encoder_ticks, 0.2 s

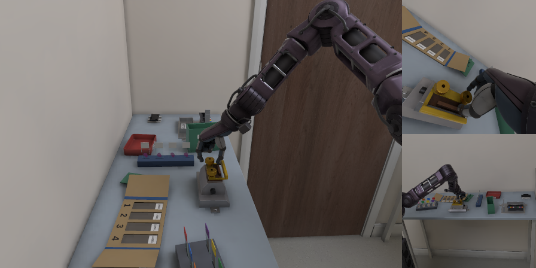R joints -19 124 -19 117 47 -21 88, 428 -403 90, 0 1 -100, 97 -25 0, 21, tips 13 16 104, 12 62 105, 5 36 62, -8 34 55, -18 33 49. Torso joints 635. Base. Camera 509 280 476, -7 -91 -41, -100 7 3
1836,3461,1835,3379,2581,1804,3054,21,13,16,104,12,62,105,5,36,62,-8,34,55,-18,33,49,635,0,0,2048

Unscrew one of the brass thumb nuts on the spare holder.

1732,3437,2022,3415,2665,1447,3325,21,13,16,104,12,63,105,5,36,62,-8,34,55,-18,33,49,637,0,0,2048
